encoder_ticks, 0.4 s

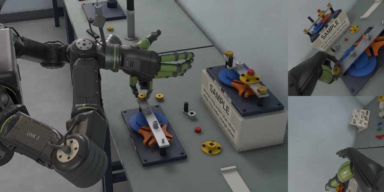R joints 102 61 -69 137 -147 93 -5, 488 -225 483, 90 44 4, 43 -88 -21, 96, tips 15 -12 123, 21 106 124, 4 106 125, -13 107 122, -28 104 102. L joints 42 39 -40 112 39 -83 32, 509 167 84, 1 0 -100, -97 26 -1, 7, tips 3 -30 124, 28 -60 125, 7 -45 70, -10 -41 62, -22 -41 56. Torso joints 410. Base. Camera 143 -1241 1027, 22 81 -54, 96 -26 -1
3213,2739,1263,3603,378,3107,1989,96,15,-12,123,21,106,124,4,106,125,-13,107,122,-28,104,102,2525,2488,1590,3320,2491,1107,2415,7,3,-30,124,28,-60,125,7,-45,70,-10,-41,62,-22,-41,56,410,0,0,2048

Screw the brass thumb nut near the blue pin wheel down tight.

3213,2738,1262,3602,377,3106,1989,96,15,-12,123,21,106,124,4,106,125,-13,107,122,-28,104,102,2525,2488,1590,3319,2491,1109,2413,7,-3,-30,125,33,-61,125,7,-45,70,-10,-41,61,-21,-41,56,410,0,0,2048
